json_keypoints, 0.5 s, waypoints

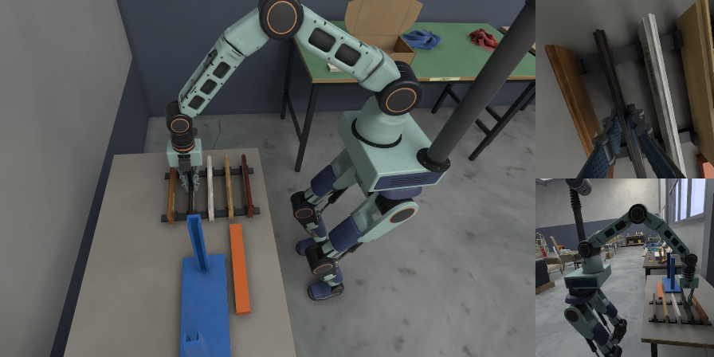R 597 -41 52, 0 0 -100, -100 4 0, 13. Base. Camera 519 610 838, -17 -63 -76, -98 18 7
{"arm": {"points": [596.6, -41.8, 172.3, 613.4, -41.9, 52.3, 580.4, -40.7, 52.3]}, "base": [0.0, 0.0, 0.000]}

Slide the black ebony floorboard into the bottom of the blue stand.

{"arm": {"points": [569.3, -15.7, 296.9, 605.1, -16.3, 181.9, 585.6, -15.6, 177.6]}, "base": [-0.1, -0.3, 0.000]}
